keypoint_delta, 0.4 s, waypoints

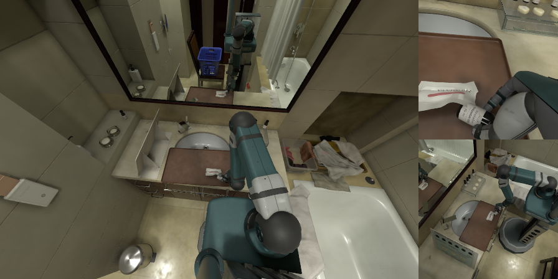R 94 945 334, -49 87 -1, 50 29 81, 12, tips 16 28 124, 15 66 125, 6 45 63. Base. Head 8 55. Camera 1755, 0 82 57, 100 0 0

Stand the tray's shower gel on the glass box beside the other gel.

R500501497506504511493496490t501508498i501492498m500500500 B500500500 E500500
